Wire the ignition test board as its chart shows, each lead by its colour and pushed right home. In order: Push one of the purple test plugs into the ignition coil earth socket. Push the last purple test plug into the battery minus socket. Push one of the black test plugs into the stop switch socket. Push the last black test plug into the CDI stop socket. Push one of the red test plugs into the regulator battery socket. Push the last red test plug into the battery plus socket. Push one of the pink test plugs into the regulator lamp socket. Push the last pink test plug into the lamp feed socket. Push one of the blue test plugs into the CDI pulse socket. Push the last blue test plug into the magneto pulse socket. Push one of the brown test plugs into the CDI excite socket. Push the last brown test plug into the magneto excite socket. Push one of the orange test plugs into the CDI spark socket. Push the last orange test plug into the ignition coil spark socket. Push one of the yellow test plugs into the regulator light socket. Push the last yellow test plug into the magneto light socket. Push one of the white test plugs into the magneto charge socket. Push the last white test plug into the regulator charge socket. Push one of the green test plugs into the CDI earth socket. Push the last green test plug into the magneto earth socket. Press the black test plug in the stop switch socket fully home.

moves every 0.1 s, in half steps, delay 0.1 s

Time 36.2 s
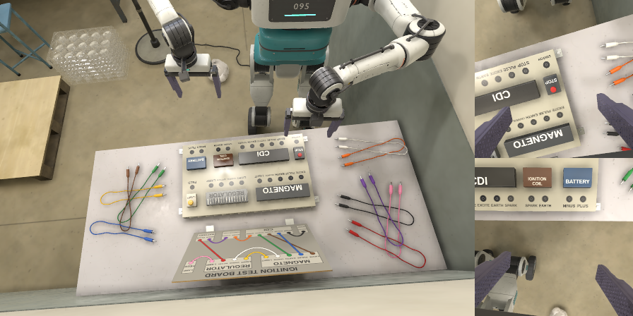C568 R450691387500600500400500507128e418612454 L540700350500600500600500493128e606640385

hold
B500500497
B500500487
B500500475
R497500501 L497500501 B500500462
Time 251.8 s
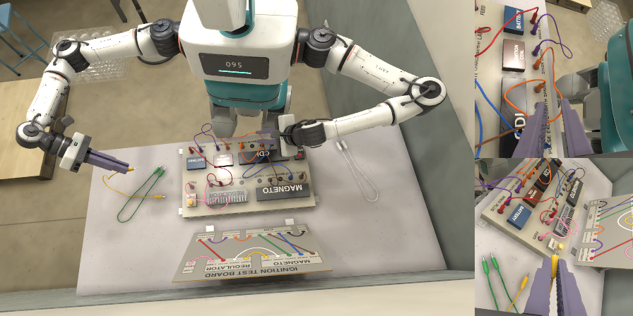C568 R392691321572567481528447420009e351656407 L502719358445575537488449585021e609658354

R484362497438486512500 L600504502547460464500
R482362496438486516500 L600506502546462462500
R482362496440488519500 L602508503542462459500
R482362496441490521500 L602512501540460458500
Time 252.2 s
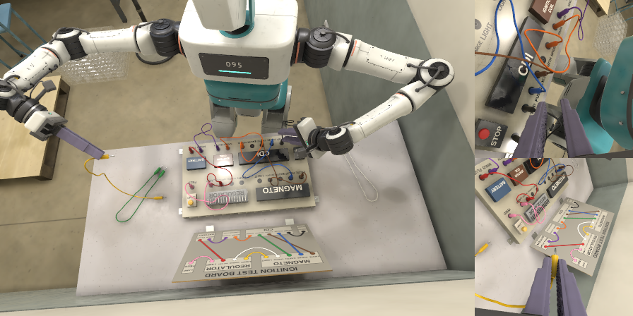C568 R388661321568560458542421456009e350653416 L524719359452574547451433555021e617658368

R482362498440492525500 L602516501540460458500
R480362498441494527500 L602520503541462456500
R484370497447496527500 L602524503538462453500
R489388496457498524500e504472487 L604528502537462451500
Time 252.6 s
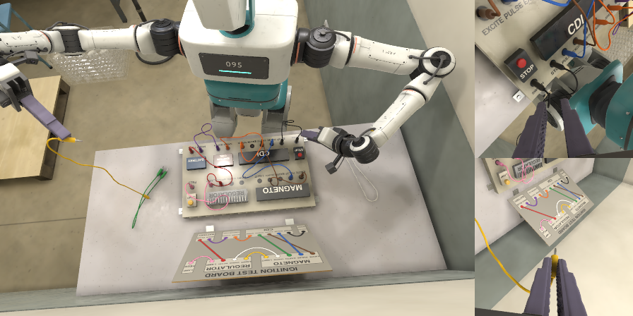C568 R384630321560549437560420495009e350650417 L546722359459573555420442516021e621658377

R498406499469498519500 L604528502537464451500
R513418500479500514500 L604528503535464450500
R526466498486498510500 L600528502530466451500
R534534500493492510500 L592530502525468453500
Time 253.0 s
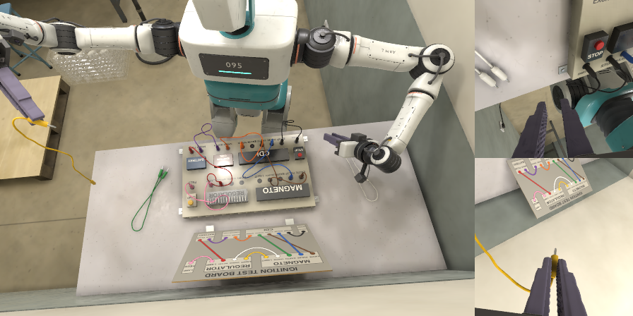C568 R385611320555543428571430512009e352644412 L568728360468570564405474480021e622659381

R539592504496488511500 L569538501520476462500
R543620503498486514500 L542554501512488476500
R554626502496482518500 L519562500506496489500
R568624503495478522500 L506554500
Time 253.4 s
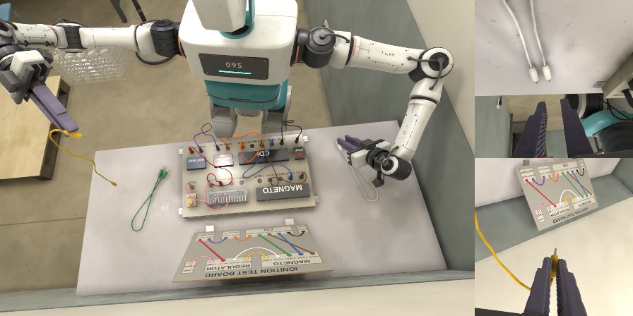C568 R394631321556546431576438521009e350650420 L580737360473568568407499464021e622660379

R580614504495474523500 L502536501499500497500
R591604504494470525500 L502518501
R600598502492468525500
R602598501492468525500
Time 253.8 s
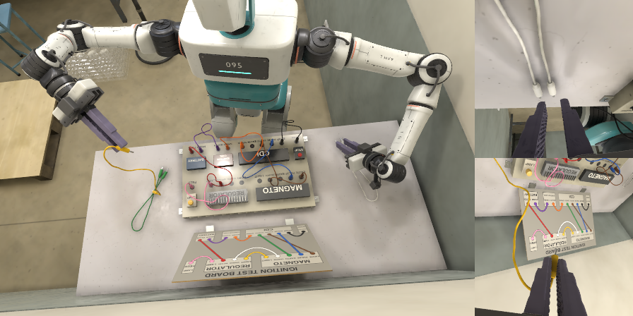C568 R412655321560554441580454539009e350654425 L581743360474568568407500464021e621661376

R602596503492466525500
R600594502490466524500e502496442 Le502500501
R601594500491466522500e504496434
R602592503491464520500e511500420
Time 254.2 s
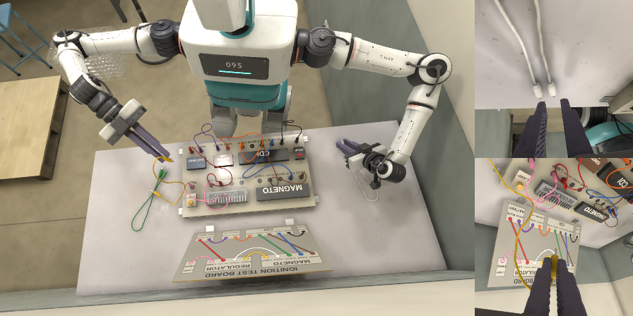C568 R435677322563562453573472562009e350654415 L581743360474569568407500464021e621661376

R602594503490464520500
R601594500490464520500 Le501490492
R600594502490462518500e535514396
R600594502489462515500 Le501496496
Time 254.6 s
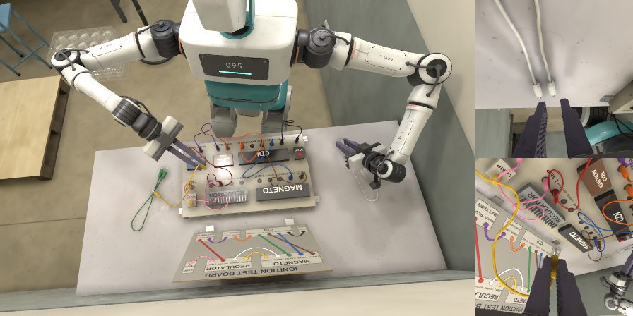C568 R457697322565569467556487582009e354654395 L581743360474569568407500464021e621661376

R596592501489464513500
R588582501490466512500
R570576499493474508500
R542572499496484505500
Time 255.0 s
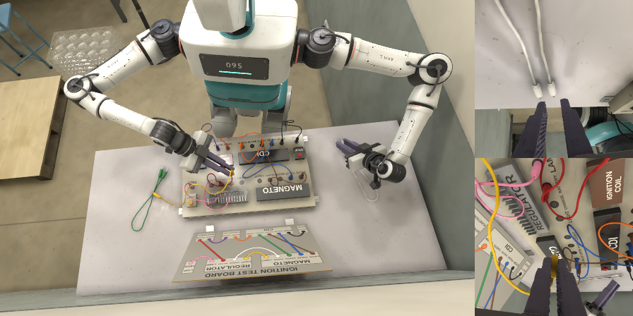C568 R478716323565573479532498595009e365660373 L581743360474569568407500464021e621661376

R519564500497492503500
R507552498
R501536498
R498516499
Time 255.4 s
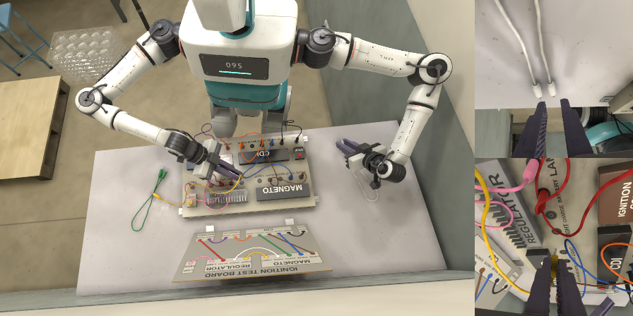C568 R482729323565574482527500596009e371667368 L581743360474569568407500464021e621661376

hold
hold
hold
hold
